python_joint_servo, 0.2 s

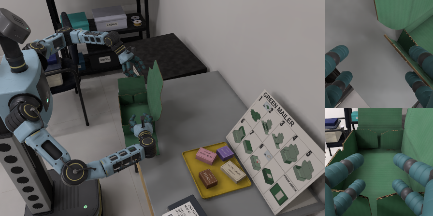R joints 39 43 -45 77 136 -70 0, 512 -109 873, 0 98 -17, 100 0 0, 33, tips 19 -25 131, 19 25 131, -19 25 131, -19 -26 131. L joints 66 65 -62 108 83 -58 89, 557 210 923, 49 -42 -76, -65 -76 1, 70, tips 19 43 131, 19 -43 131, -19 -43 131, -19 43 131. Torso joints 606. Base. Camera 406 -1099 1815, 16 73 -66, 97 -23 -2
right.servo_j([0.684, 0.755, -0.777, 1.347, 2.370, -1.218, 0.008])
right.gripper.move(0.033)
right.move_thumb(0.019, -0.025, 0.131)
right.move_index(0.019, 0.025, 0.131)
right.move_middle(-0.019, 0.025, 0.131)
right.move_ring(-0.019, -0.026, 0.131)
left.servo_j([1.150, 1.141, -1.083, 1.892, 1.453, -1.019, 1.558])
left.gripper.move(0.070)
left.move_thumb(0.019, 0.043, 0.131)
left.move_index(0.019, -0.043, 0.131)
left.move_middle(-0.019, -0.043, 0.131)
left.move_ring(-0.019, 0.043, 0.131)
torso.move(0.606)
base.move(0.000, 0.000, 0.000)

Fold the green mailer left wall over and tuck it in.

right.servo_j([0.672, 0.749, -0.781, 1.336, 2.367, -1.219, -0.006])
right.gripper.move(0.034)
right.move_middle(-0.019, 0.033, 0.132)
right.move_ring(-0.019, -0.044, 0.132)
left.servo_j([1.224, 1.035, -1.121, 1.978, 1.212, -1.182, 1.993])
torso.move(0.605)
